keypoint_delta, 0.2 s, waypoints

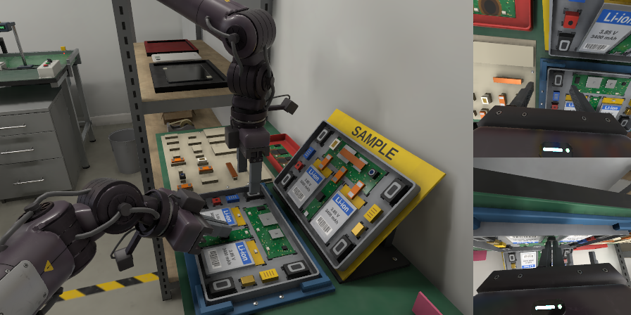R -27 376 434, 67 59 45, -55 -1 83, 2. L 23 354 573, 0 100 0, 28 0 -96, 74. Base. Camera 399, 0 47 88, 100 0 0

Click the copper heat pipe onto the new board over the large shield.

R502510499499507492494507500 L472503581500500499499500499 B499500500
